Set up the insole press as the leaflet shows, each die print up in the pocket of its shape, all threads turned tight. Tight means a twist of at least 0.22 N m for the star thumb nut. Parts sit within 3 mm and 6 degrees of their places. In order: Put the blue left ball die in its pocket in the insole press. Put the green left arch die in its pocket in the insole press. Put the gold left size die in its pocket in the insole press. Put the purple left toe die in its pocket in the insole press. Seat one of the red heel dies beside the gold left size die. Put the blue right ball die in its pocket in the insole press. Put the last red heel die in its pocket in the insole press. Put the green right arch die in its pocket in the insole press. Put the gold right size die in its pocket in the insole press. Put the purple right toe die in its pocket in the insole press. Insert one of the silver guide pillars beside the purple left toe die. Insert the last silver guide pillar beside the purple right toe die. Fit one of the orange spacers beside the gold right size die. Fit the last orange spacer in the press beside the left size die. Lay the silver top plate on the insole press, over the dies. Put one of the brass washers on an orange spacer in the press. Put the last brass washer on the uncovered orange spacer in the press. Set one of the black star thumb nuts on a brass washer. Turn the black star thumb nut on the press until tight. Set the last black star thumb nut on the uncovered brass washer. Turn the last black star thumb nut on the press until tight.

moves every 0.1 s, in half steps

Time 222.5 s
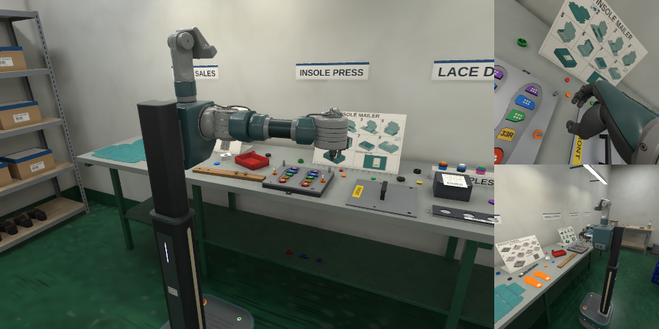C521 R595616570500600497563502577036t515521624i524572625m506572625r490540566l479539559e560561471

R579500458496576499500
R575504455496576499500
R572506450496578499500e510498521
R569510448498578500500e511498525
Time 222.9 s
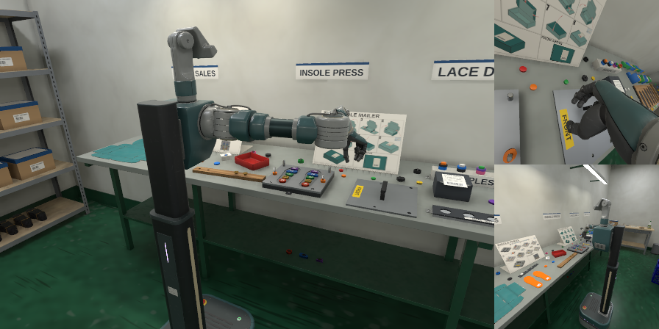C521 R611617560498600496595504532036t515521624i524572625m506572625r490540566l479539559e561561473

R565518445498576500500e512502529
R564526440496576501500e512506531
R563530438498574502500e511508535
R558532439498570500500e511508535
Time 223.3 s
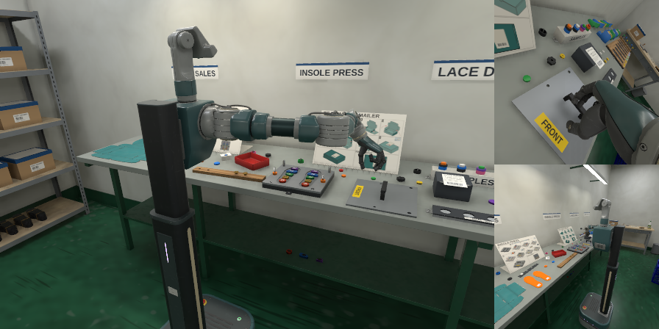C521 R625623547494600497597505478036t515521624i524572625m506572625r490540566l479539559e563562479

R547534443498562500500
R539528453498550500500
R530524464498538500500
R520520474500528500500
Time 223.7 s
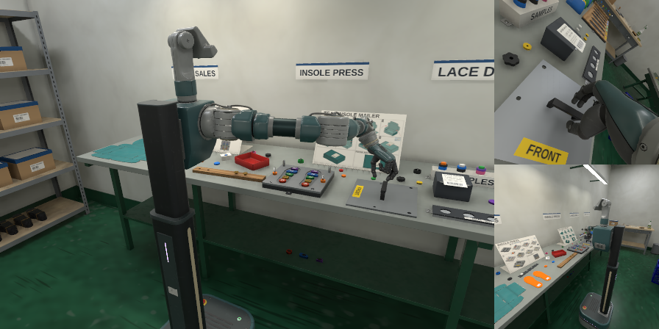C521 R634629538493600498584505446036t515521624i524572625m506572625r490540566l479539559e565563485

R509512486
hold
hold
R496498499
R496500499
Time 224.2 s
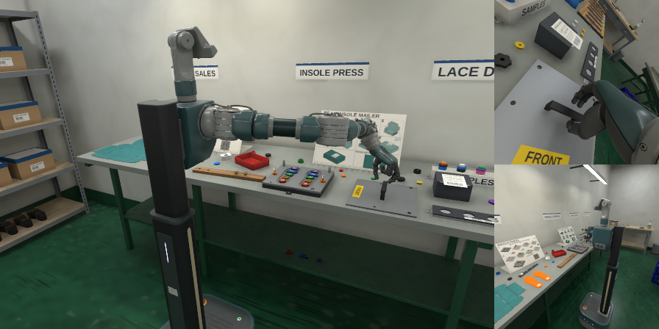C521 R635630537493600499582505443036t515521624i524572625m506572625r490540566l479539559e565564487

R497510497
R498520498500502498500
R498530498
R498534500
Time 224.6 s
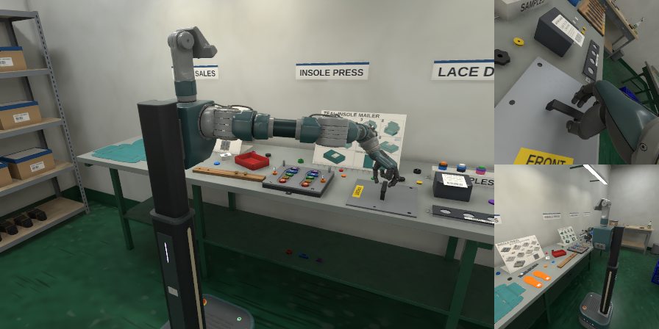C521 R635636537494600499582504443036t515521624i524572625m506572625r490540566l479539559e565565487

R498534500
R496532499
R496528499
R496522499
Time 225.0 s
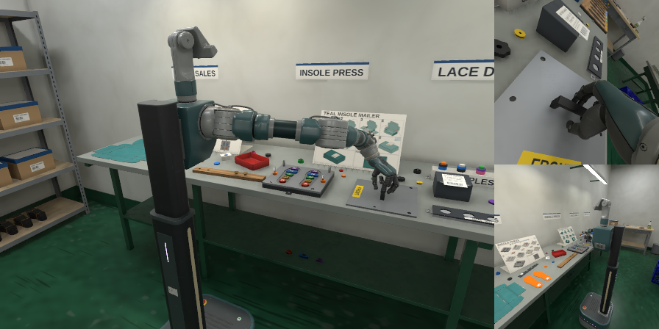C521 R635643537494600499582505443036t515521624i524572625m506572625r490540566l479539559e565567489

R498512500
hold
hold
Rt500502500i500498500m500497500
Rt500505500i500496500m500495500
